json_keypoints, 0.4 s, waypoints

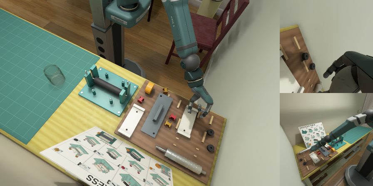R 671 -443 141, 10 -58 -81, 99 -2 14, 26, tips 15 17 125, 16 72 126, 6 44 74. Base. Camera 504 -803 790, -14 44 -89, 88 47 9
{"arm": {"points": [659.4, -373.4, 238.0, 648.8, -442.2, 137.7, 694.0, -443.1, 143.9], "thumb": [15.3, 17.4, 124.9], "index": [15.8, 72.5, 125.9], "middle": [6.1, 43.6, 74.1]}, "base": [0.0, 0.0, 0.000]}

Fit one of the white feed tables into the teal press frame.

{"arm": {"points": [676.2, -377.7, 152.4, 640.1, -437.6, 48.7, 710.7, -438.6, 48.7], "thumb": [15.3, 2.0, 124.4], "index": [15.4, 91.2, 125.0], "middle": [6.1, 43.6, 74.2]}, "base": [0.0, 0.0, 0.001]}
